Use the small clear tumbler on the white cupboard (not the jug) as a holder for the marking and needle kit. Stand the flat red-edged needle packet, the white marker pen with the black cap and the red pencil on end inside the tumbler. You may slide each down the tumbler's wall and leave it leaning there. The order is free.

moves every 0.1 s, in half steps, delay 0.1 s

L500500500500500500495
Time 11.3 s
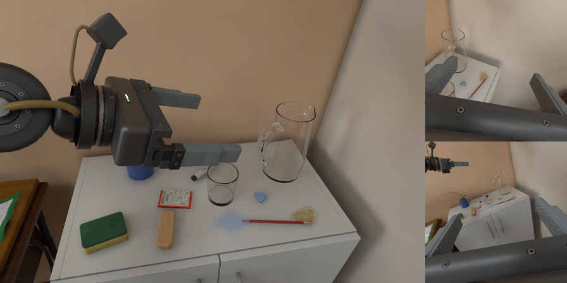C538 R528560192512507599599505488110e535588072 L503550324586532540541503409110e387528320

L491508511499502506500
L479522530496508516491
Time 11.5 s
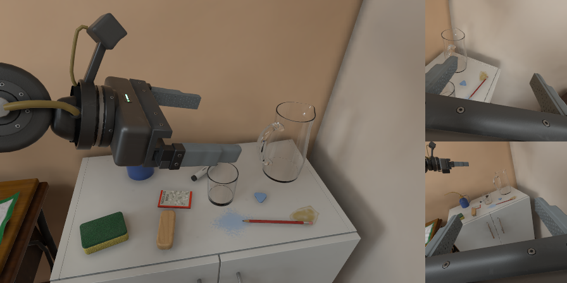C538 R528560191512507599599505488110e535588072 L503551325586533539541503409105e386529320

L468538545494514525500
L463550552493516531496
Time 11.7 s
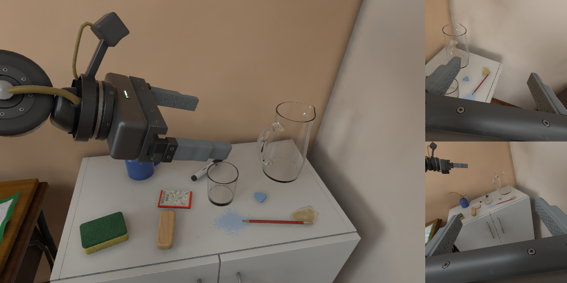C538 R528560191512507599599505488110e535588072 L500554329585541535536504407101e382535321

L461558552491516533500
L463562550491516535495
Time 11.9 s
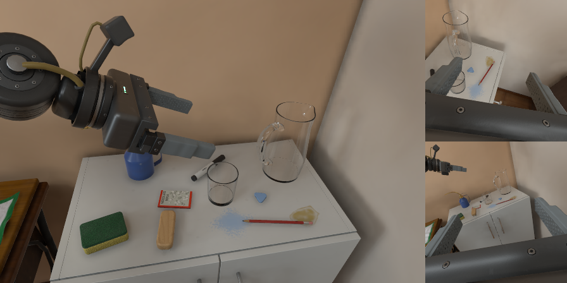C538 R528560192512507599599505488110e535588072 L496560334581551529530505405097e380538320

L462566548493516535500
L462570548493516537496
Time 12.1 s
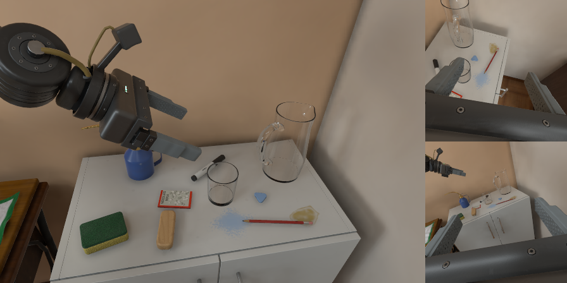C538 R528560191512507599599505488110e535588072 L492567339576561522524506403092e379538320

L462574548491516535500
L464578548491516535495
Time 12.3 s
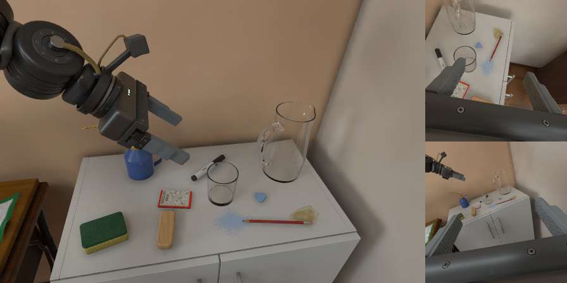C538 R528560192512507599599505488110e535588072 L488574344569571516517506402088e381537321

L462584548491516535500
L461588550493516535496
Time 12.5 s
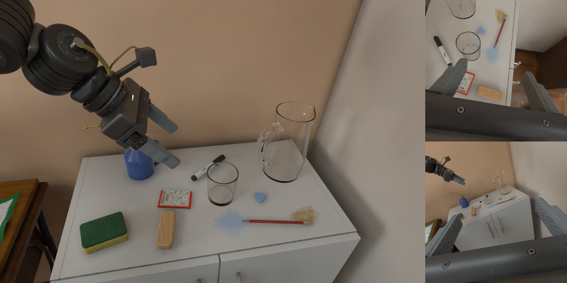C538 R528560192512507599599505488110e535588072 L485582349561579510511504401083e384535322

L461592550493516535500
L461596552493516533495
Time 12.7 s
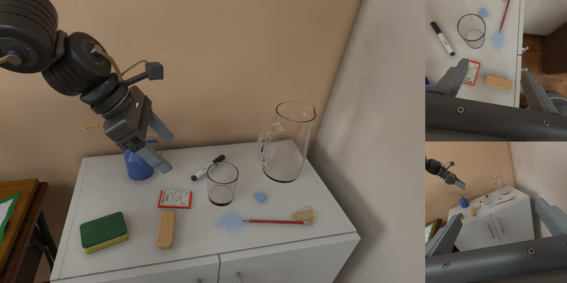C538 R528560192512507599599505488110e535588072 L481592354551586505504503400079e388534324

L466598549494512527500
L468600549498506516500
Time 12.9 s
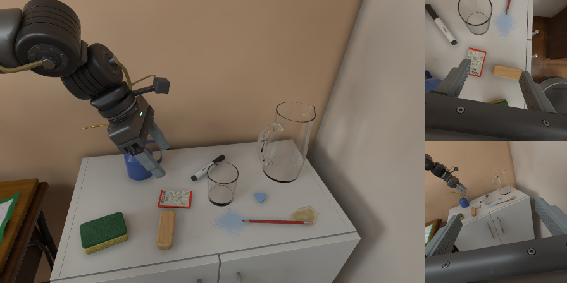C538 R528560192512507599599505488110e535588072 L477602359543590500499500400074e394535327

L472598547499502508500
L478598542
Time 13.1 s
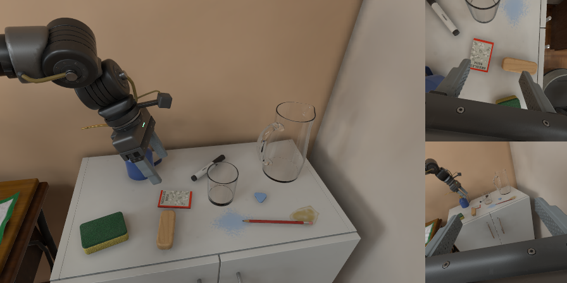C538 R528560192512507599599505488110e535588072 L474612364540592499498499400074e396538329

L483592536
L490580527502500500500
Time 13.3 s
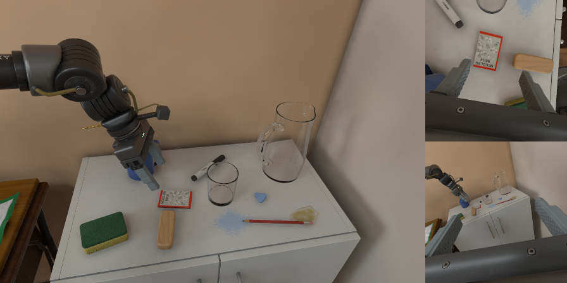C538 R528560192512507599599505488110e535588072 L472622368539592498498499400074e397542331

L498562516
L501550510
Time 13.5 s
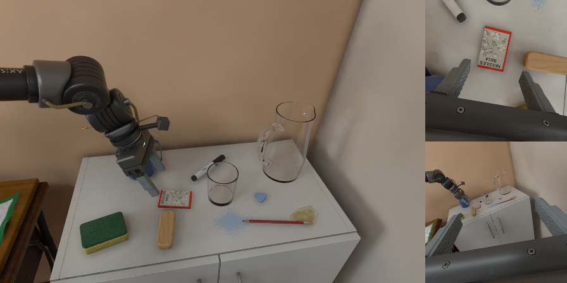C538 R528560192512507599599505488110e535588072 L472628370539592499498500400074e398544332

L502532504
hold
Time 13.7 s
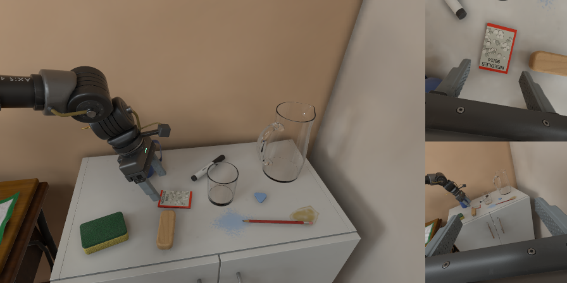C538 R528560192512507599599505488110e535588072 L472632370539592499498500400074e399546332

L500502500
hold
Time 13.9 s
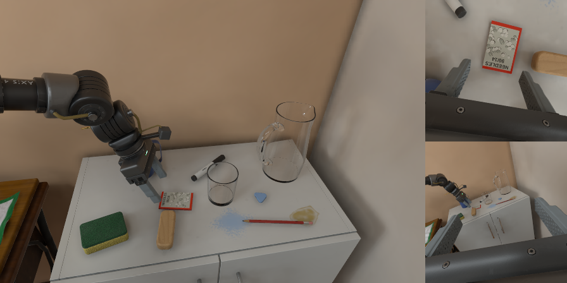C538 R528560192512507599599505488110e535588072 L472633370539592499498500400074e399546332

hold
L516482497501500506500
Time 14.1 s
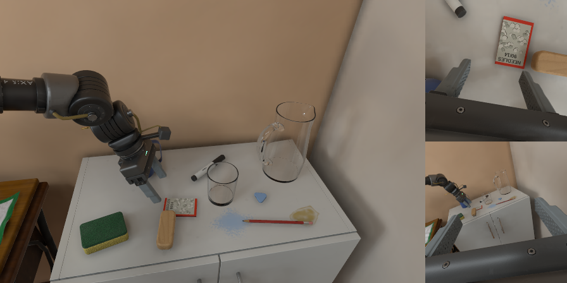C538 R528560192512507599599505488110e535588072 L472633370539592499498500400074e399546332

L529468493501500512500
L539470492500500518500
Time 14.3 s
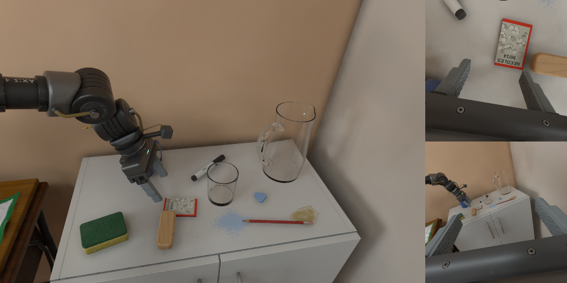C538 R528560192512507599599505488110e535588072 L475630370536593500498500400074e402546333

L543482492500498524500e567558528
L539490490500498524500e577580529
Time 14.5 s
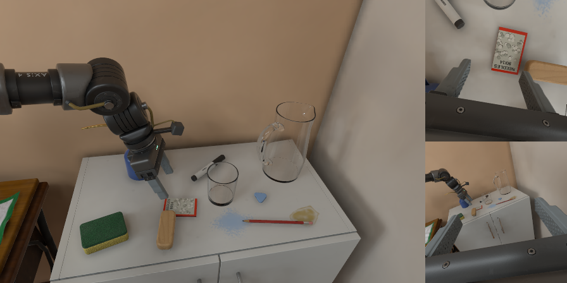C538 R528560191512507599599505488110e535588072 L479627369529596500498500400074e409551336

L526494494500500518500e556554517
L512498495499500512500e541518508
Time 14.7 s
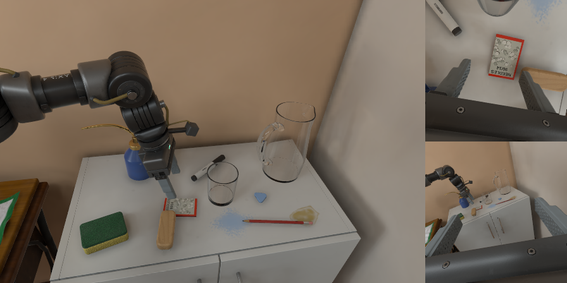C538 R528560192512507599599505488110e535588072 L483627368522598500499500400074e415557338

L510500495501500508500e526498504
L510498497501498506500e524484502
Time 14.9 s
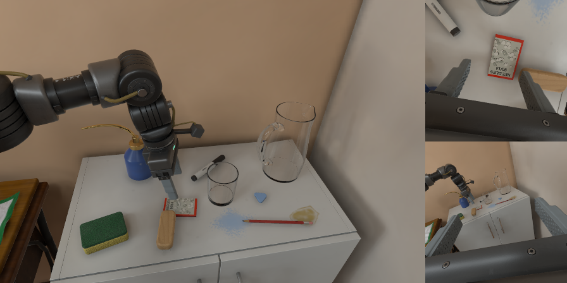C538 R528560192512507599599505488110e535588072 L483627368519598500499500400074e418557339

L510500499501498506500
L512500497501500506500
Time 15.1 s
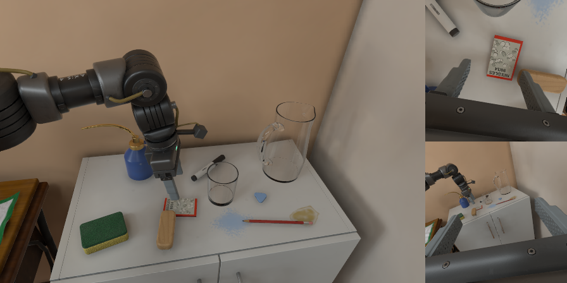C538 R528560192512507599599505488110e535588072 L484627368517599500500500400074e420555338

L516502495501502508500
L514500495499500508500
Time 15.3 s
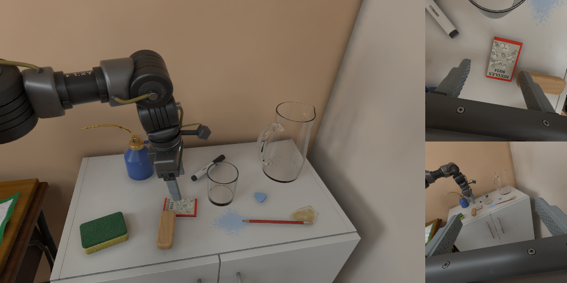C538 R528560192512507599599505488110e535588072 L485627367514599500499500400074e423550338

L514498497499500506500
L514502497501500508500
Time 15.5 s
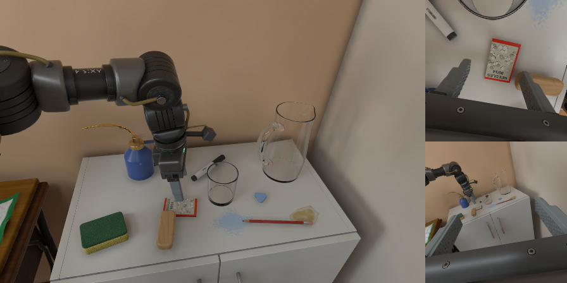C538 R528560191512507599599505488110e535588072 L487627367511599500499500400074e427547338

L522512496502500516500e571454487
L531524493500500524500e607452480
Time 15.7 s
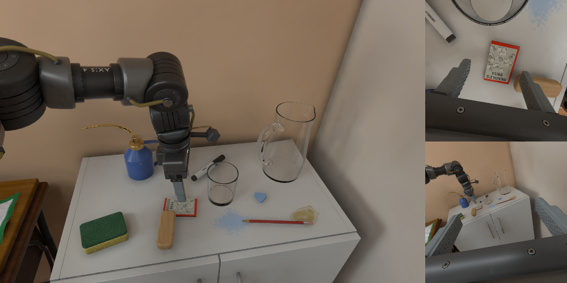C538 R528560192512507599599505488110e535588072 L488628367507600500499500400074e433542337

L529532491500500520500
L519536492499500512500
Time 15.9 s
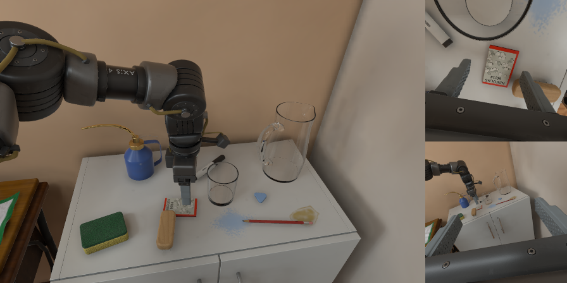C538 R528560191512507599599505488110e535588072 L492631366498600500499500400074e444539335

L504524500
hold
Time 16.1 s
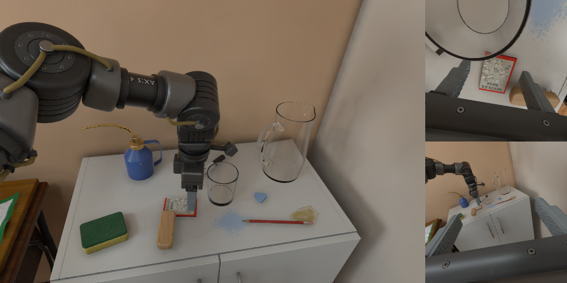C538 R528560192512507599599505488110e535588072 L493634365496600500499500400074e447540334

hold
L500498498
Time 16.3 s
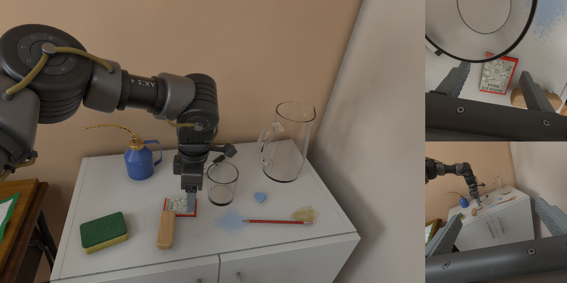C538 R528560192512507599599505488110e535588072 L492634366497600500499500400074e447540334

hold
L502504496
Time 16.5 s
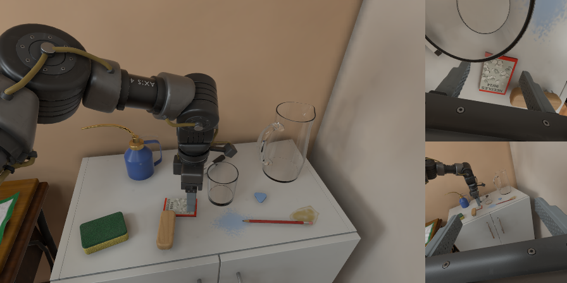C538 R528560191512507599599505488110e535588072 L493634365497600500499500400074e447540334

L505514491500498500500
L507524489
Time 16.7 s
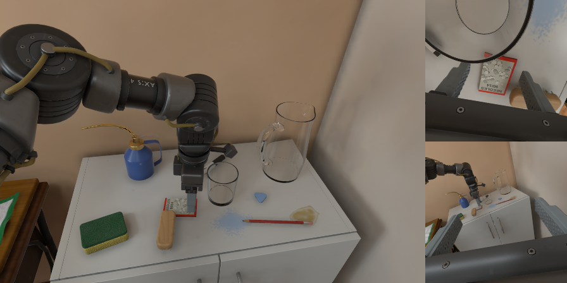C538 R528560192512507599599505488110e535588072 L493635365497600500500500400074e447541334

L505528491500498500500
L502526496
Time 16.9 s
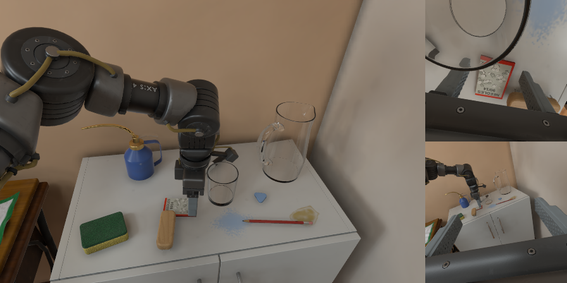C538 R528560192512507599599505488110e535588072 L494638364496600500500500400074e448542335

L500522498
L500518500
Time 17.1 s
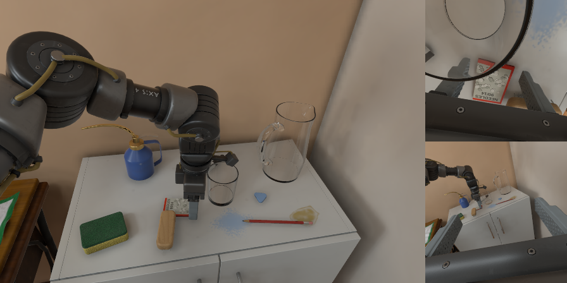C538 R528560192512507599599505488110e535588072 L494641364496600500501500400074e448543335

L500514500
L500510500
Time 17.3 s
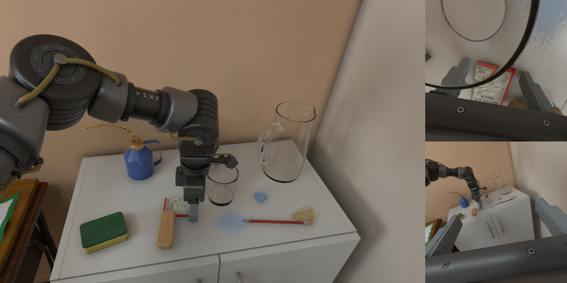C538 R528560192512507599599505488110e535588072 L494642364497600500501500400074e448544335

hold
hold
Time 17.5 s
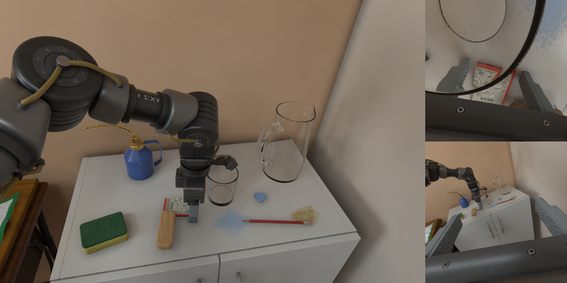C538 R528560192512507599599505488110e535588072 L494643364497600500501500400074e449544335

hold
L500500500500500500479
hold
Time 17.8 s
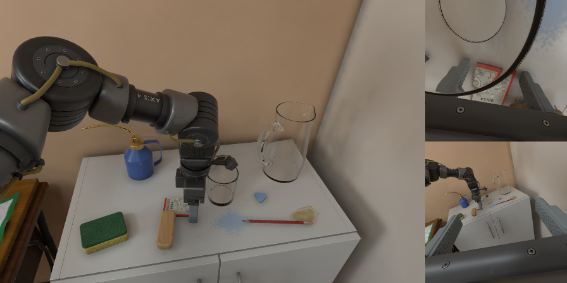C538 R528560192512507599599505488110e535588072 L494643364497600500501500400071e449544335

hold
hold
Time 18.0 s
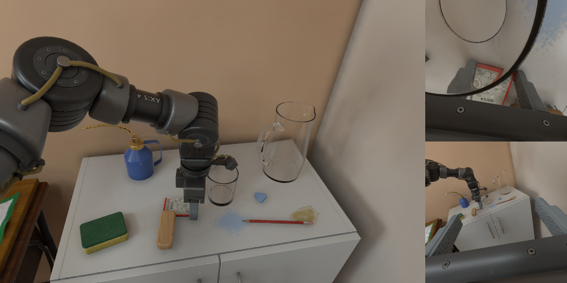C538 R528560192512507599599505488110e535588072 L494643364497600500501500400055e449544335

hold
hold
L500478500500500500496
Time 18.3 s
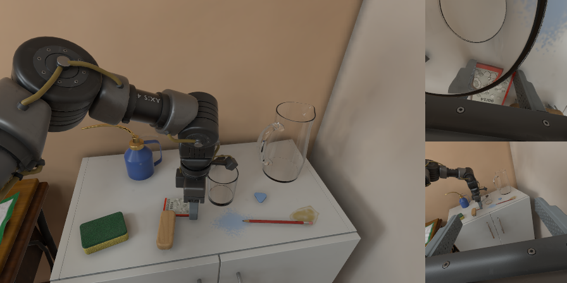C538 R528560192512507599599505488110e535588072 L494643364497600500501500400055e449544335

L500456500
L502432502504498496500
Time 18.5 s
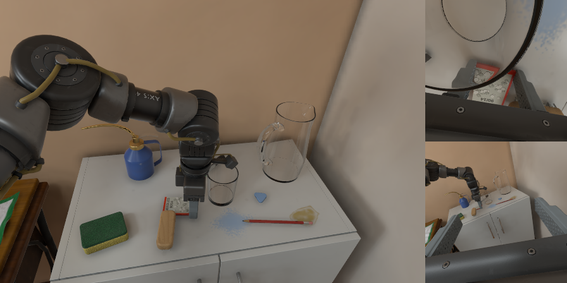C538 R528560192512507599599505488110e535588072 L494639364497600500501500400055e448542335

L504418504505494493500
L511402507507490487500
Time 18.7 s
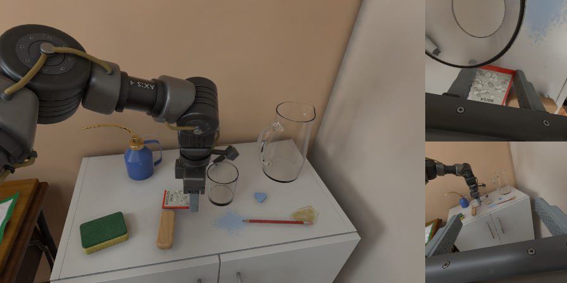C538 R528560192512507599599505488110e535588072 L494631364499600502503502400055e444539334

L517392510510486481500
L522392516514480475500
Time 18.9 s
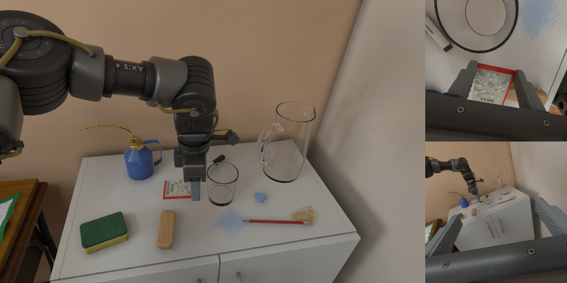C538 R528560192512507599599505488110e535588072 L496620365506600505507504400055e439535334

L522398518515478470500e439474494
L526408522517478470500e445484495
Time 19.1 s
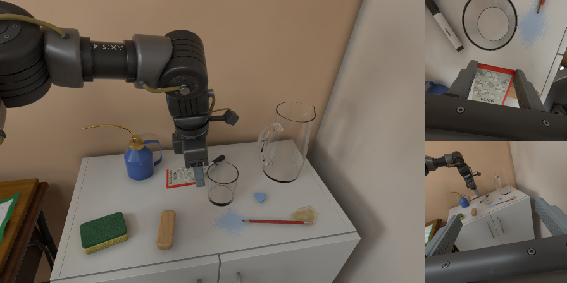C538 R528560192512507599599505488110e535588072 L498610367515598511516509402055e433532333

L526422522517478470500
L528436523517478470500
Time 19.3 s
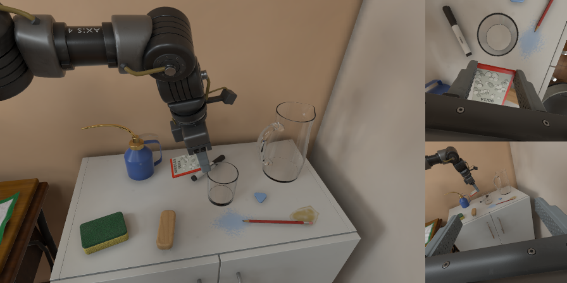C538 R528560191512507599599505488110e535588072 L501601369524595519524512404055e428532333

L528444523517480470500
L528452523517480470500
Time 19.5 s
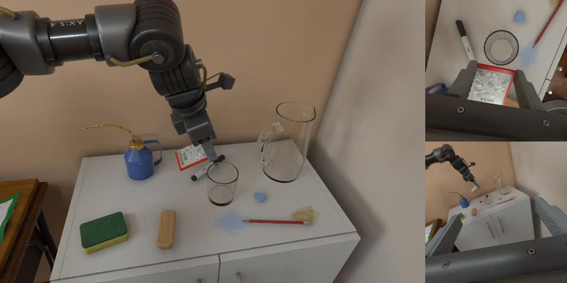C538 R528560192512507599599505488110e535588072 L504596372532591526533515407055e424533333

L528456521517478470500
L528464521517478470500
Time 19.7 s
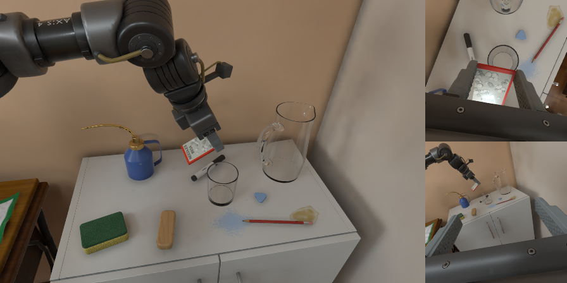C538 R528560192512507599599505488110e535588072 L506591374539586534541517410055e421535334

L526468524517478468500
L524476522517480468500
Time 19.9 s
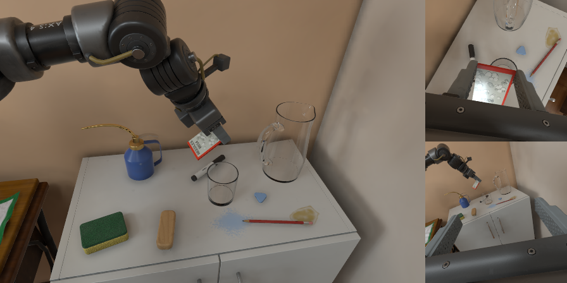C538 R528560192512507599599505488110e535588072 L509588376545579542550517415055e419538335

L524480522517478470500
L524486520517478470500
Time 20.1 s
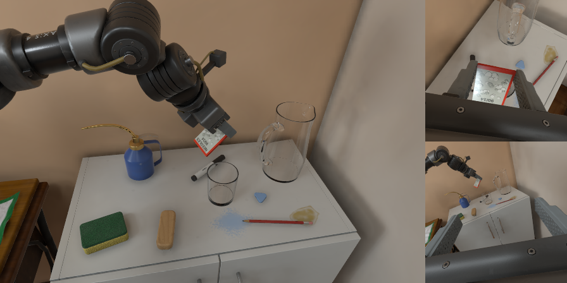C538 R528560192512507599599505488110e535588072 L512586379550571550558516420055e417543336

L522492518515478470500
L522498516517480468500
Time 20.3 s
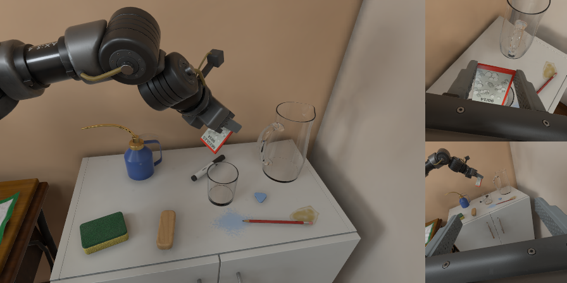C538 R528560192512507599599505488110e535588072 L514585380552563558565514426055e417547337

L520504518517478468500e497548508
L517514514517478470500e498530504
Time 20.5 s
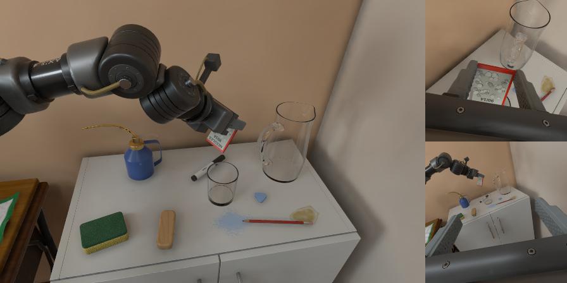C538 R528560192512507599599505488110e535588072 L516585382554553565572510432055e417553338

L513520513517478470500
L511532505517480470500
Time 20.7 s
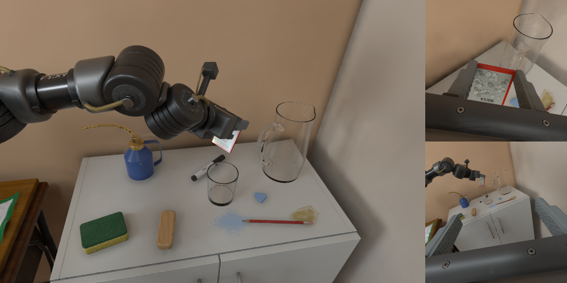C538 R528560192512507599599505488110e535588072 L517587384554543572578507438055e416556338

L504542502515482472500
L498550496510488481500
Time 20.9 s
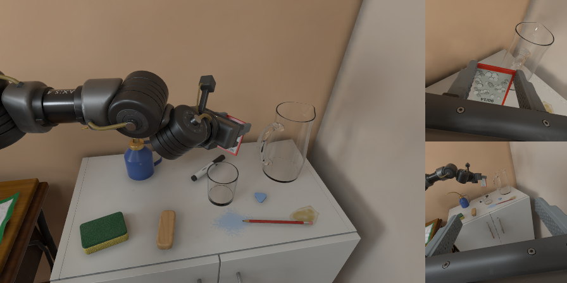C538 R528560192512507599599505488110e535588072 L518591384553534578583502444055e416557338

L495542494505494491500
L497524494
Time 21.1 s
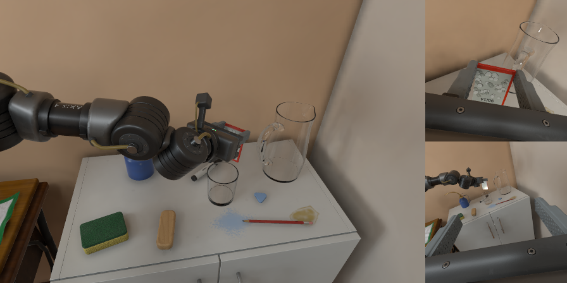C538 R528560192512507599599505488110e535588072 L518596383552530580584500446055e417557338

hold
hold
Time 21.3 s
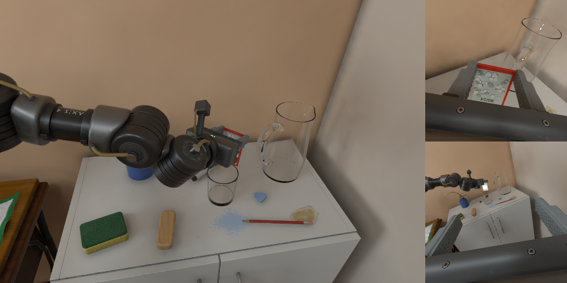C538 R528560192512507599599505488110e535588072 L518597383552530580584500446055e417558338

hold
L498514496
L493532493
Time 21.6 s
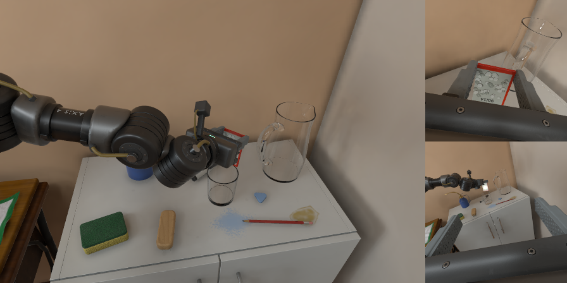C538 R528560192512507599599505488110e535588072 L518597383552530580584500446055e417558338

L491550489
L491556487
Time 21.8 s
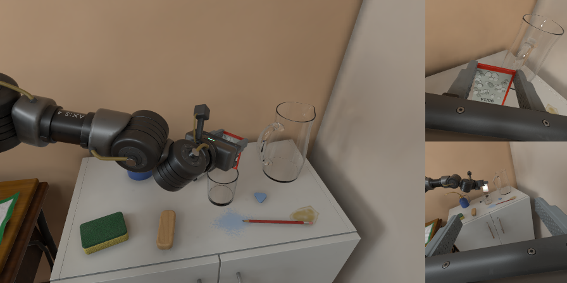C538 R528560192512507599599505488110e535588072 L517601382552530580584500446055e417558338

L493554487
L493548487
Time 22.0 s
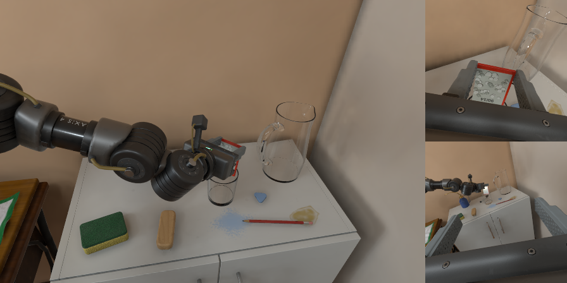C538 R528560192512507599599505488110e535588072 L516607381552530580584500446055e417559339

L493540491
L495532490
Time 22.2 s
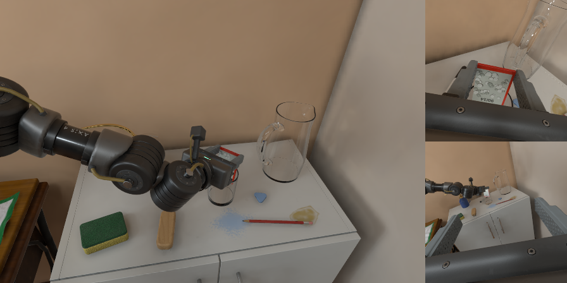C538 R528560192512507599599505488110e535588072 L515612380552530580584500446055e417561339

L497524494
L497518494
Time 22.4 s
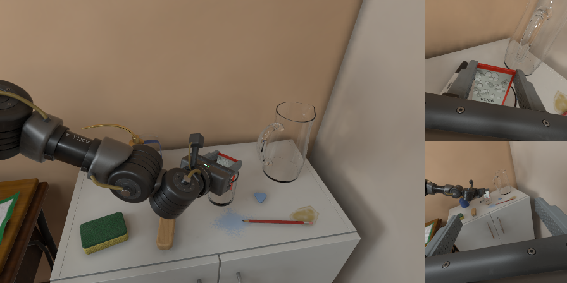C538 R528560192512507599599505488110e535588072 L515615379552530580584500446055e418562339

L498510498
hold
